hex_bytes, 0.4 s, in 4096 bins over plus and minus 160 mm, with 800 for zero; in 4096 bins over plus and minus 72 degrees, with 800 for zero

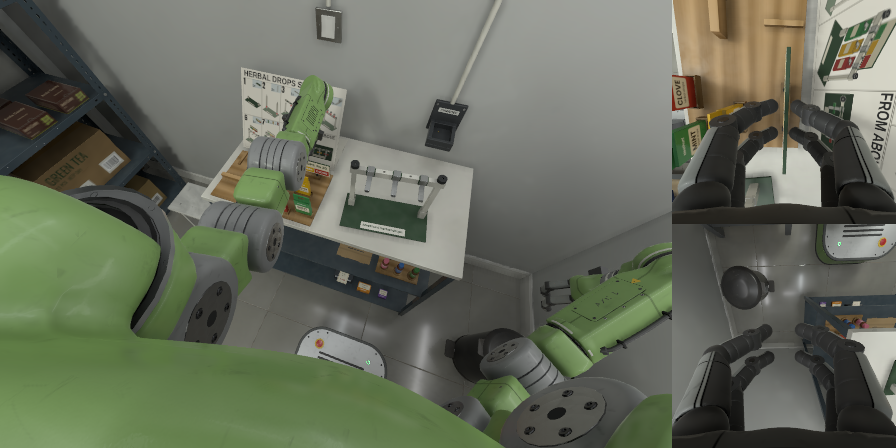R 560 643 128, 0 100 0, -94 0 33, 25, tips 18 -20 147, 18 20 147, -18 21 147, -18 -20 146. L -116 663 661, -25 96 9, 33 -1 95, 13, tips 18 14 147, 18 -14 146, -18 -15 146, -18 14 147. Base. Head 19 61. Camera 794, 0 87 49, 100 0 0

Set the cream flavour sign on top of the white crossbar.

7FB7E980D7FD801800CD580080080080080080080080080080080080075884B9187FF7FF80EE668008008008008008008008008008008008008037FD7FF800800
